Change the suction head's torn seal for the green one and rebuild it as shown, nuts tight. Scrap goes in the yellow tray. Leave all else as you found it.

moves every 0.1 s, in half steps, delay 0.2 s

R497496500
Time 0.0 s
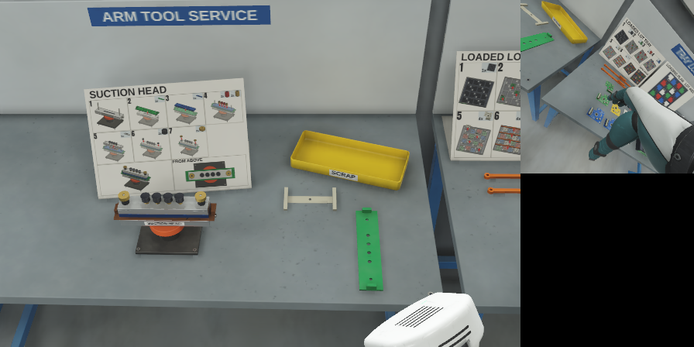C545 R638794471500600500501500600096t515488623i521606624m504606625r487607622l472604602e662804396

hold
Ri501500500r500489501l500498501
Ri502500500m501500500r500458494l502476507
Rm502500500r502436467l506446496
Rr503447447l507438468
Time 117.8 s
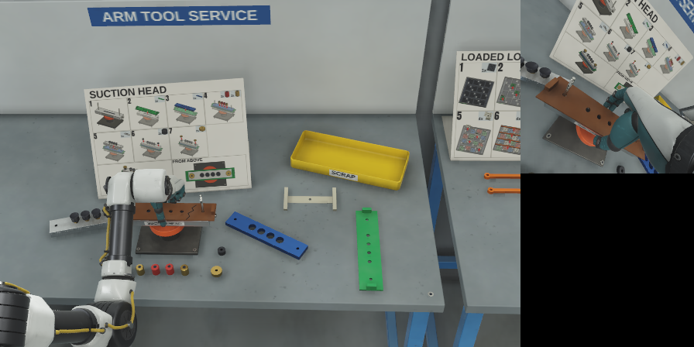C545 R417824540500600501505499600057t515509625i523581625m507581626r490540566l479539560e400805444

Rt500500499i500499500m500499500
Rt500507500i500495500m500495499r500500499l500500499
Rt501513498i500491499m499490498r500500497l501500497
Rt501519498i499489499m499489498
Rr500500497l501501497
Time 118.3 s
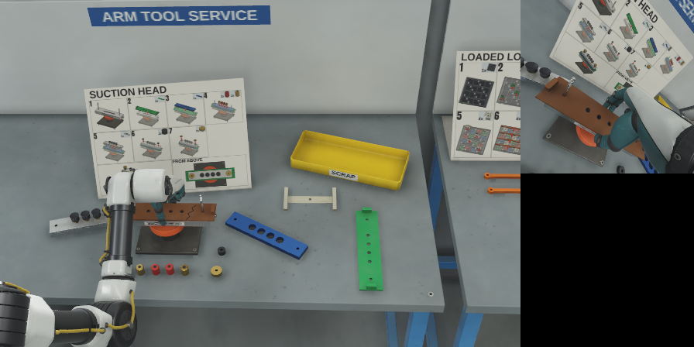C545 R417824541500600501505499600052t515513624i524580625m507580626r490540565l479539559e400805444

Rt501519498i499489499m500488498r500500497l501501497
R498494497
R498490497t501518497r500500497l500500498
R496488498r500500497l500500498
R497488499
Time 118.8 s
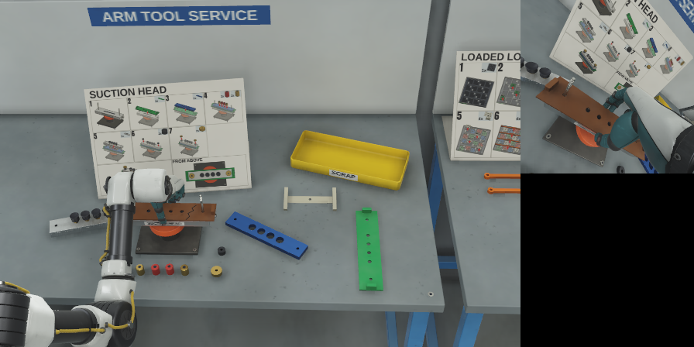C545 R417824540500600501505499600051t515514625i524579626m507579626r490540561l479540555e400805444

R497488499t501519497r500501497l500501498
hold
hold
hold
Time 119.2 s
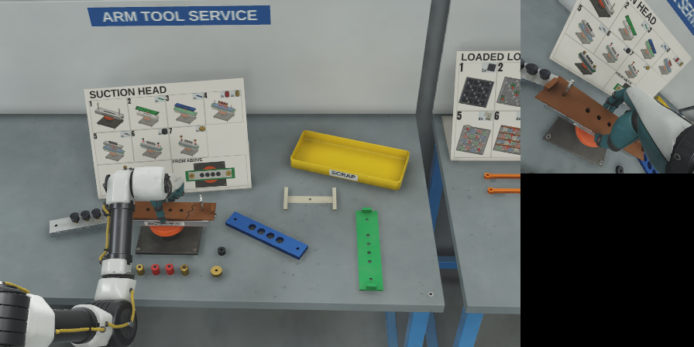C545 R417822541500600501505499600051t515513624i524578626m507578626r490541558l479540552e400805445

R499494498m499490497r499501499l500501499
hold
R499492498
R499488498r500502499
R499480498
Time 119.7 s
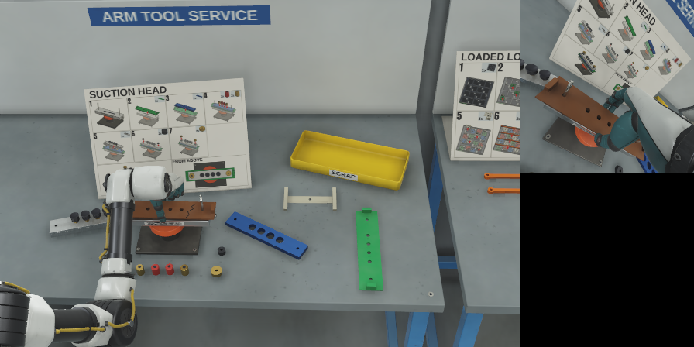C545 R417822541500600501505499600051t515513624i524578626m506578626r490542556l478542551e400804445

R499474498
R499472498
R498474497
R498482497
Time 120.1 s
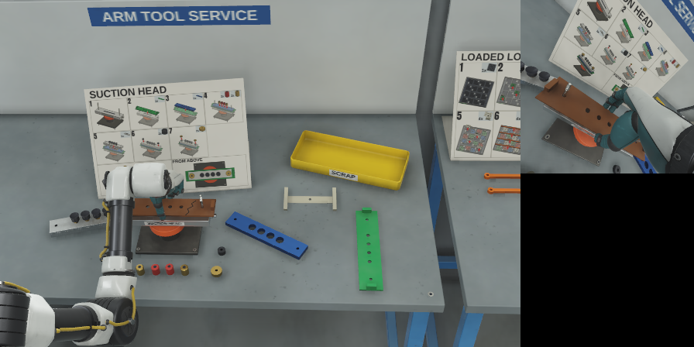C545 R417818541500600501505499600051t515513624i524578626m506578625r490543556l478542551e401803446

hold
hold
R497494499
hold
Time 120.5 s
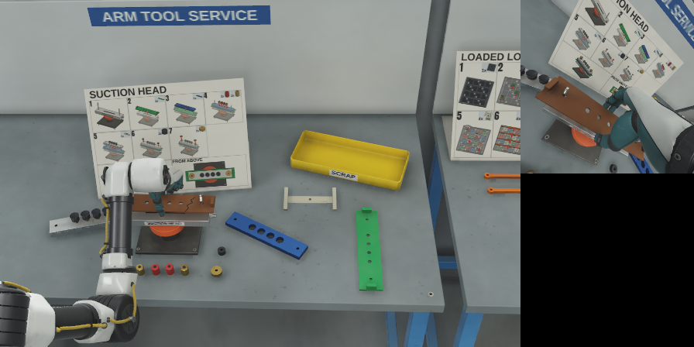C545 R417816541500600501505499600051t515513624i524578626m506578625r490543556l478542551e401803447

R496492501
R497488499
R497476499
R499462498
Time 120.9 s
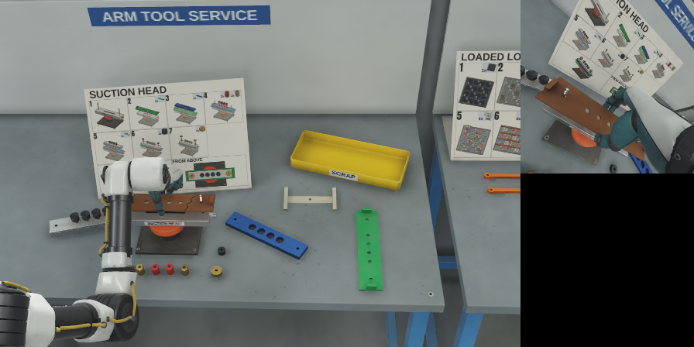C545 R417815541500600501505499600051t515513624i524578626m506578625r490543556l478542551e401802447

R499454498
R498452497500498500500
R496452498
R497458499
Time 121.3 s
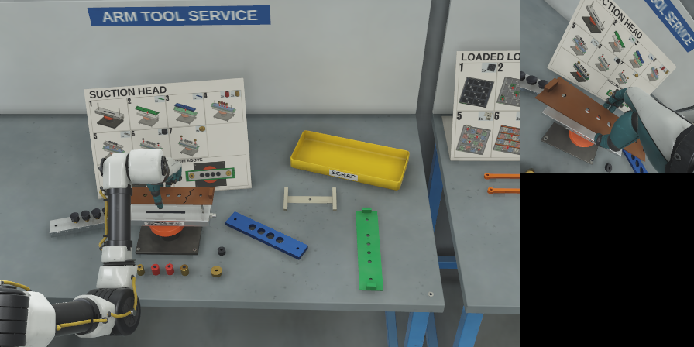C545 R417807541500600501504499600051t515513624i524578626m506578625r490543556l478542551e402800450

R497474499
R498488497
hold
hold
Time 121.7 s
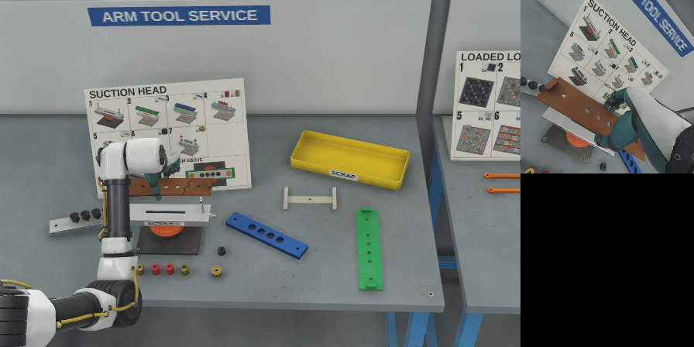C545 R417802541500600501504499600051t515513624i524578626m506578625r490543556l478542551e402798452

R512484504504500499500
R527470511507502500500
R535464513509502499500
R532466512509500499500
R519478507
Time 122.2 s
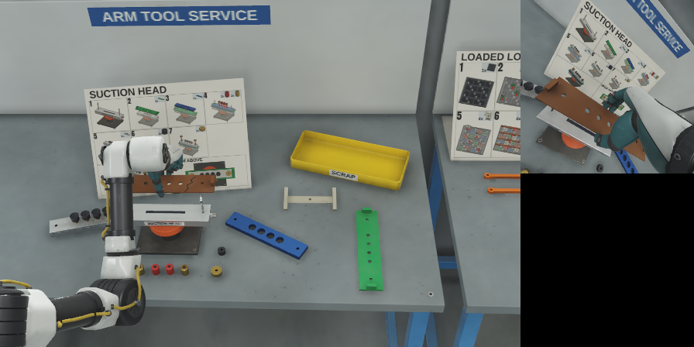C545 R421798543500600504505496600051t515513624i524578626m506578625r490543556l478542551e406795453

R506488501
hold
hold
hold
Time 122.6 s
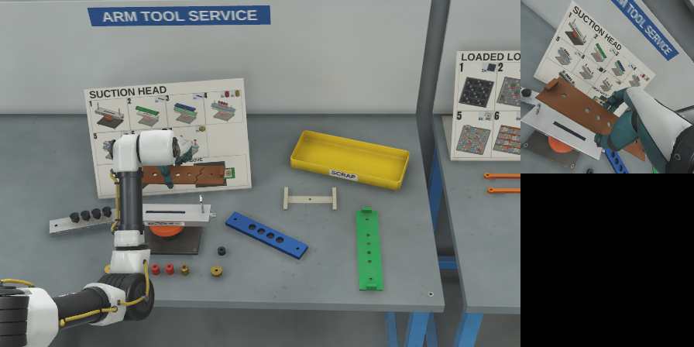C545 R425795544501600507504493600051t515513624i524578626m506578625r490543556l478542551e409794454

B500497501
B501491502
Rt500520497m501490498 B503485503
B504479504
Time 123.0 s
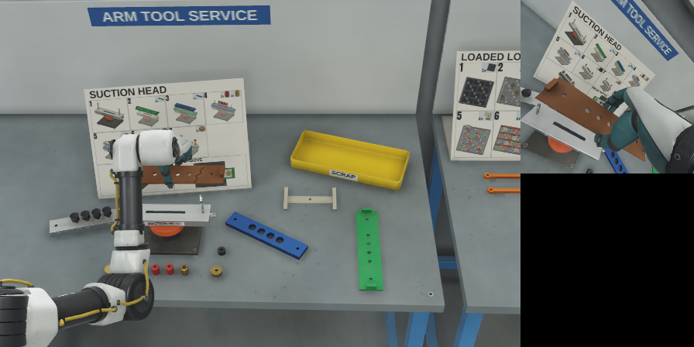C545 R425795544501600507504493600051t515513624i524578626m506578625r490543556l478542551e410794454

B504473505
B505468506
B506463507
B506458508
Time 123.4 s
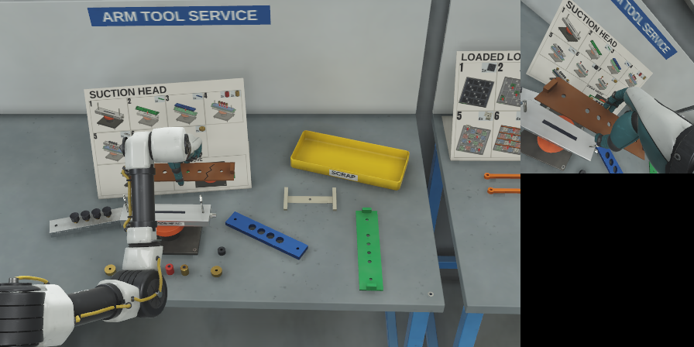C545 R434795547501600507503493600051t514513624i524578626m507579626r490543556l478542551e421794456

B507454509
B508450510
B508447511
B509444511
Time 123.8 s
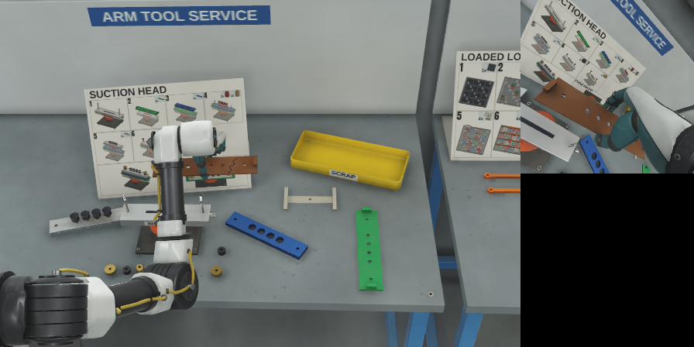C545 R449795552501600507500493600051t514513624i524578626m507579626r490543556l478542551e439794461

B509443511
Rt502519497 B509441512
B509441512
B510441511
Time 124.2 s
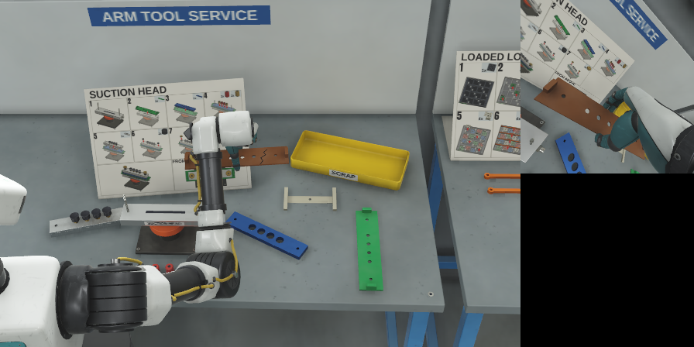C545 R468795559500600507497493600051t514513624i524578626m507579626r490543556l478542551e462794468

B510441511
B509443511
B509445511
B508448511
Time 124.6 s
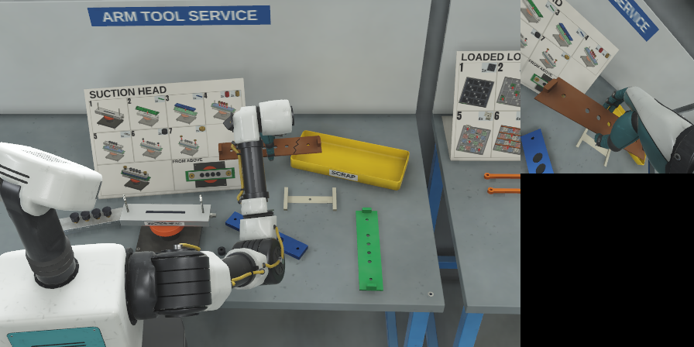C545 R489795568500600507493493600051t515513624i524578626m507579626r490543556l478542551e485794477

B507452510
Rt503520497m499490498 B507455509
B507459508
B506465507
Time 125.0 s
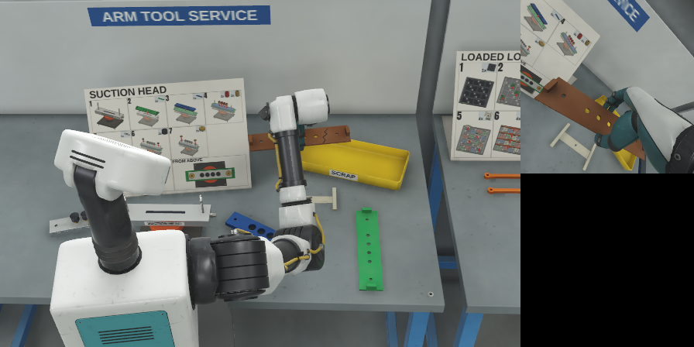C545 R506795575500600507490493599051t515513624i524578626m507579626r490543556l478542551e504794484

B504469506
B503475505
B503481504
B502487502
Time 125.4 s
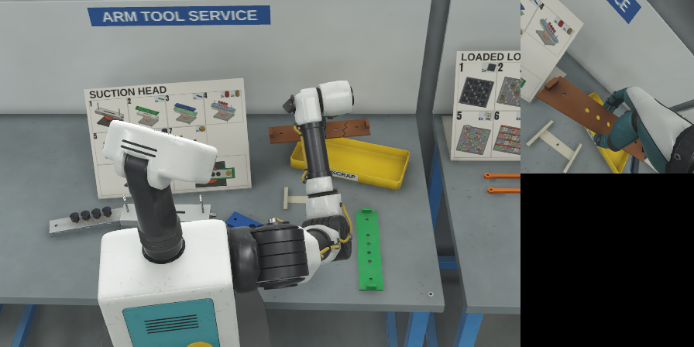C545 R517795581500600507488493599051t516512624i524578626m507578626r490543556l478542551e516794489

B501493501
Rt500520497
hold
hold
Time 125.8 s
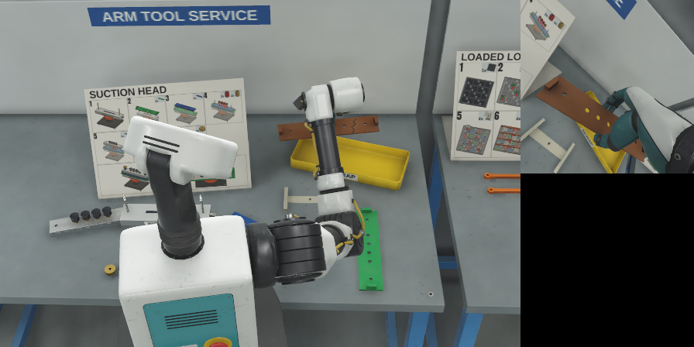C545 R521795583500600507488493599051t516512624i524578626m507578626r490543556l478542551e519794490

hold
hold
R509506509500502500500
R516518521500506500500
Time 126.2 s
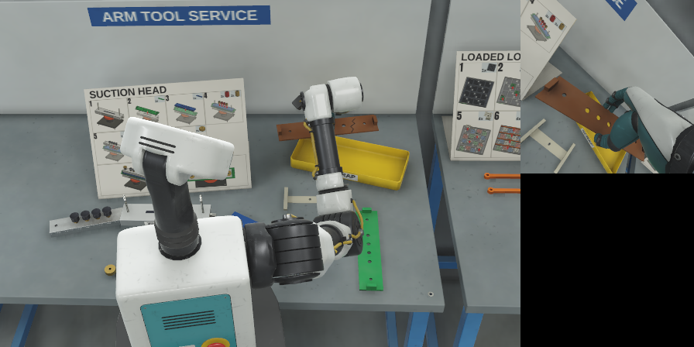C545 R520795582500600507488493599051t516513624i524578626m507578626r490543556l478542551e520794490

R529542535498518501500
R538566546496528502500
R545582552496536500500
R545586552496540500500
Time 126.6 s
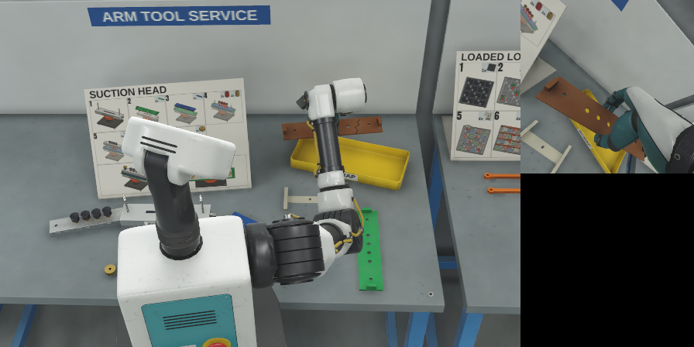C545 R526802588499600505496495600051t516513624i524578626m507578626r490543556l478542551e518792493

R540584545496540500500
R535580539496536500500
R524570529497526499500
R515556518499516498500
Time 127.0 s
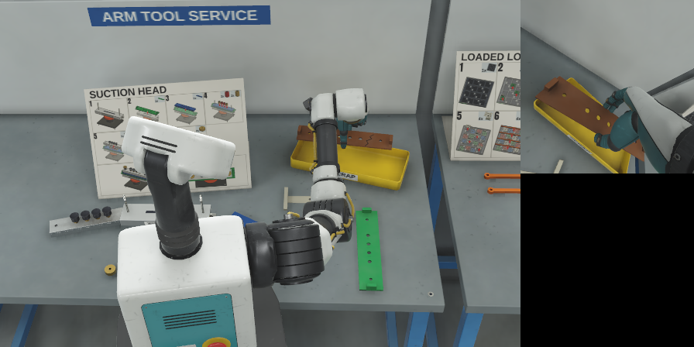C545 R535821599499600501524499597051t516513624i524578626m507578626r490543556l478542551e512786499

R506534508501508497500
R503512501
hold
R498496496
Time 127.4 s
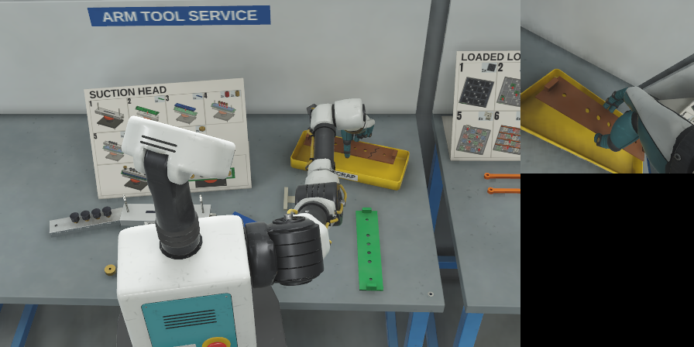C545 R538832603500600499534501594051t516513624i524578626m507578626r490543556l478542551e509783503

R498496496
hold
hold
hold
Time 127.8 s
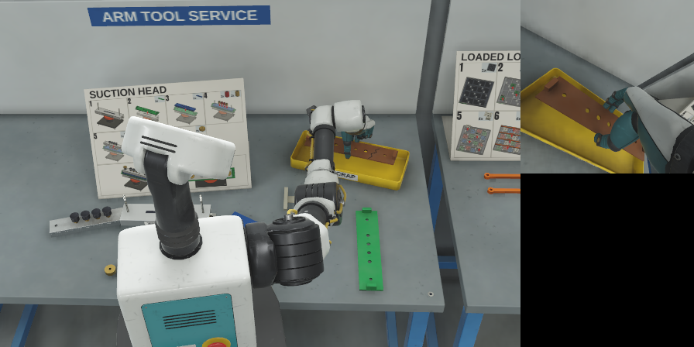C545 R538832603500600500534500594051t516513624i524578626m507578626r490543556l478542551e509783503

hold
hold
R498494496
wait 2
R498496495
R495508489
R493524485
R492532488
R494534492
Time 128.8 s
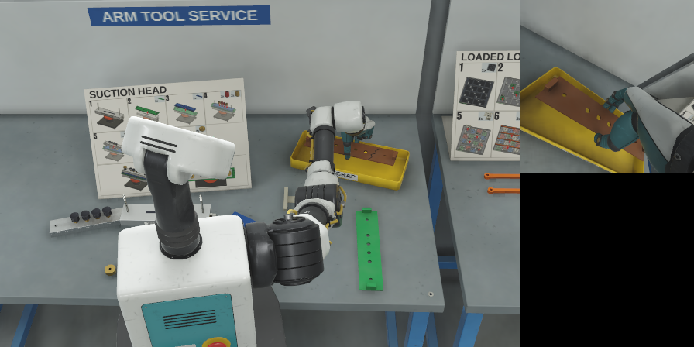C545 R538834602500600500534500594051t516513624i524578626m507578626r490543556l478542551e510785501

R496530495
R498526496
R499512498
hold
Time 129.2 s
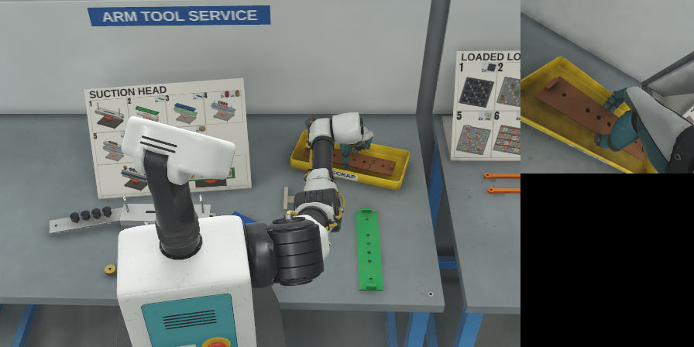C545 R538842601500600500534500594051t516513624i524578626m507578626r490543556l478542551e509785501

Rt500520497
hold
Rt500515498i499492499m500493498
R498498496t500505500i500497500m500497500
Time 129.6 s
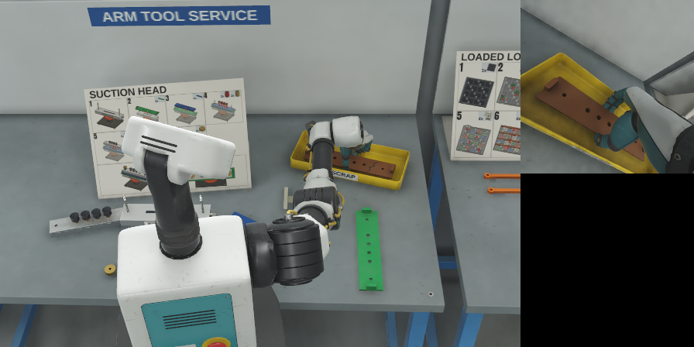C545 R538843601500600500534500594051t515513624i524578626m507578626r490543556l478542551e508785501

Rt501499500i500501500m500501500
Rt501497500i500503500m500503500
Rt501496500i500505500m500505500
hold
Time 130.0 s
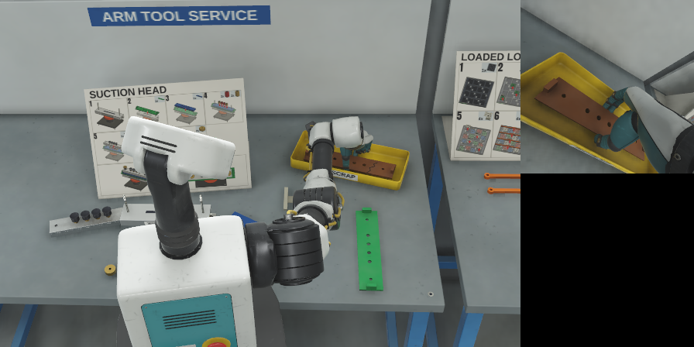C545 R538844601500600500534500594054t515511624i524579626m507579626r490543556l478542551e508785501

R497492497t500498500i500503500m500503500
R497480497m500502500
R498464496i500501500m500502500r500498502l500499502
R500446496t500501500r500499504l500499503
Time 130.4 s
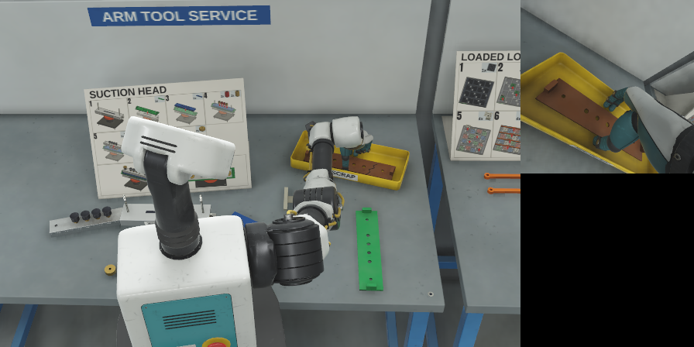C545 R537843601500600500534500594061t516508624i524584626m507584626r490543556l478542551e508785501

R498434496r500498507l501497504
R498440496t499501500l501499505
R499456498r500500504
R499474498m500499500r500500502l500500503
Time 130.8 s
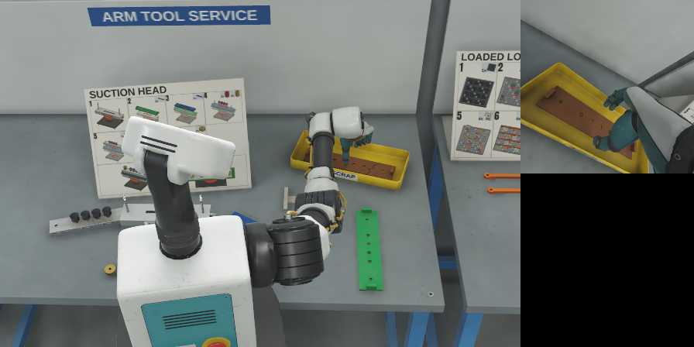C545 R537832601500600500534500594062t516508624i524584626m507585626r490541561l478539554e510786500

Rr500500502
Rl500500502
Rr500500502
R499494494t500494500i500506500m500506500r500499501
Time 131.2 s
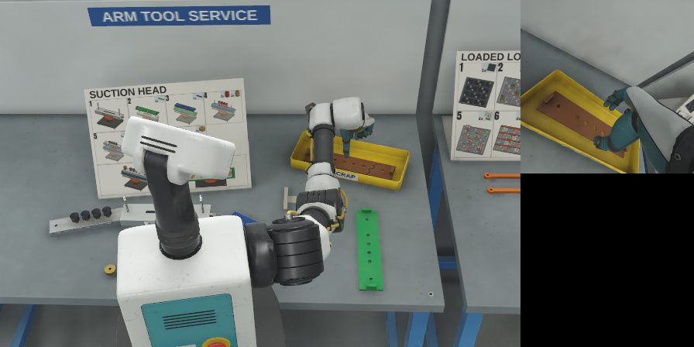C545 R538828601500600500534500594061t515508624i524584626m507584626r490541565l478539558e510786500

R500488480500496500500t500493500i500507500m500507500r500499501
R502484460500492500500
R503484435501476502500
R505484419501460502500
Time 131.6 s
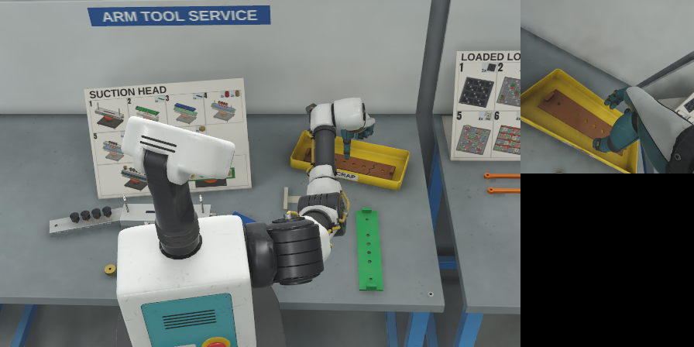C545 R538827597500600500531500595073t515503624i524591626m507591626r490540566l478539559e513790496

R507484405500446500500
R507486398500436500500
R506488396498426501500
R504490402499424503500
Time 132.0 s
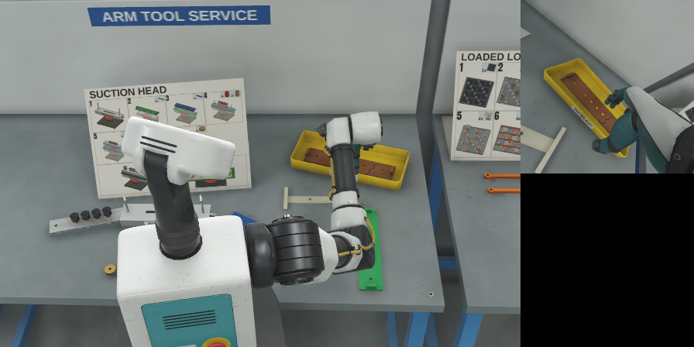C545 R540825578501600501495499600075t515502624i524591626m507591626r490540566l478539559e531798478

R504494406499426503500
R504496406499426503500
R504498406499426503500
R505500408499426503500
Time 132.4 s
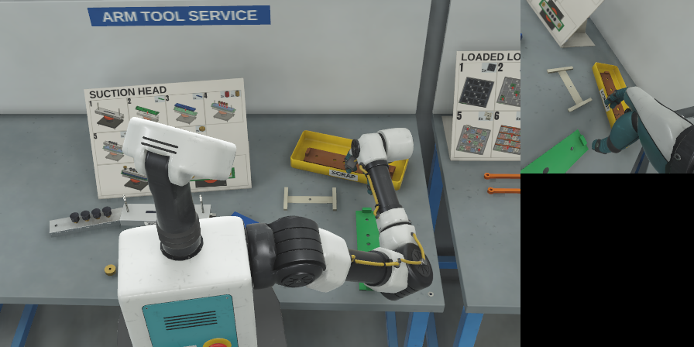C545 R541824558501600500443500582075t515502624i524591626m507591626r490540566l478539559e555788460

R506508407499426503500
R506516403499426503500
R507532405499430503500
R506550412499434503500
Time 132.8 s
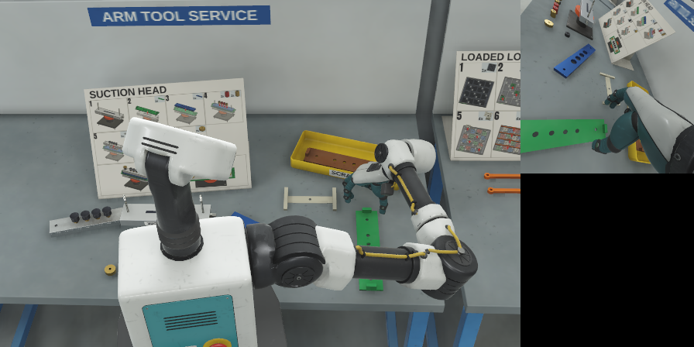C545 R542827538501600500409501541075t515502624i524591626m507591626r490540566l478539559e568771452

R504556437498452501500
R501554464498472501500
R500536485
R498514495
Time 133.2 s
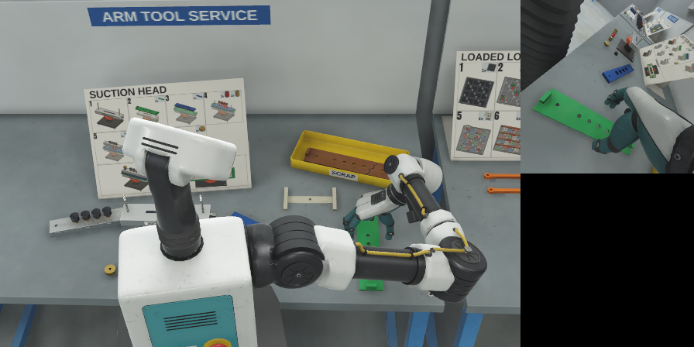C545 R543838524500600500400500507075t515502624i524591626m507591626r490540566l478539559e568773449

R499500498500500500500
hold
hold
hold
hold
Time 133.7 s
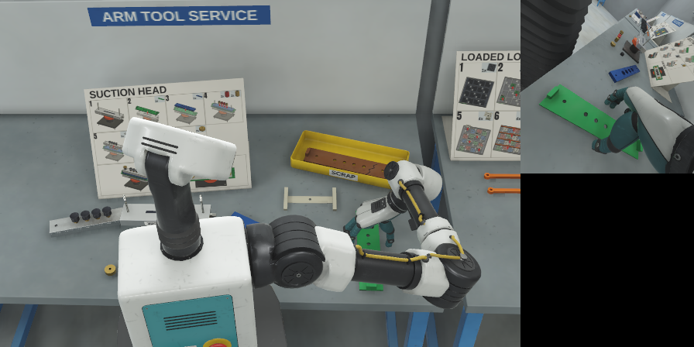C545 R543840524500600500400500505075t515502624i524591626m507591626r490540566l478539559e567775449

R499498503
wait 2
R498500501t500501500m500499500
R500508504t500505500i500496500m500495500
R499516507501498497500
